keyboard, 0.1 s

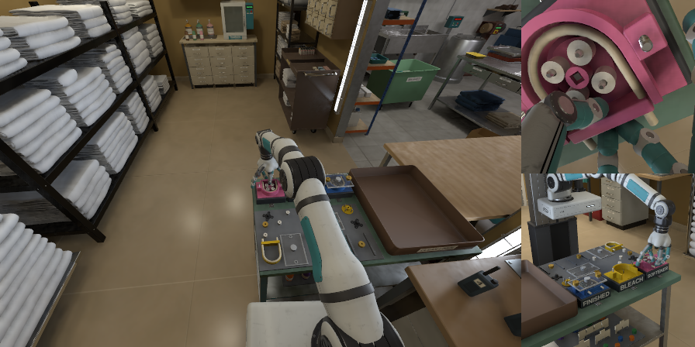R 45 756 729, 10 99 -5, -14 7 99, 12, tips 0 -13 146, 90 -29 145, 8 12 146, -8 11 146, -89 -29 145. Base. Camera 1673, 0 70 72, 100 0 0

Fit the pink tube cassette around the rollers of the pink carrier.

> z3
